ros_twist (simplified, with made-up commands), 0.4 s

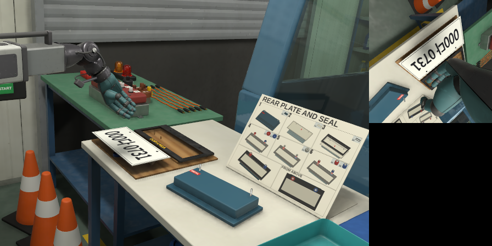R 696 -225 1020, 12 -87 -48, 55 47 -70, 34, tips 15 23 122, 21 72 123, 4 72 123, -12 73 120, -27 74 107. Base. Camera -343 -959 1444, 84 43 -34, 47 -88 8

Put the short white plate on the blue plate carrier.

twist: {linear: {x: -0.030, y: 0.100, z: -0.125}, angular: {x: -0.60, y: 0.32, z: 0.79}}
gripper: {position: 0.034}
thumb: {thumb_x: 0.000, thumb_y: 0.000, thumb_z: 0.000}
index: {index_x: 0.000, index_y: 0.000, index_z: 0.000}
middle: {middle_x: 0.000, middle_y: 0.000, middle_z: 0.000}
ring: {ring_x: 0.000, ring_y: 0.000, ring_z: 0.000}
little: {little_x: 0.000, little_y: 0.000, little_z: 0.000}
cmd_vel: {linear: {x: 0.000, y: 0.000}, angular: {z: 0.000}}
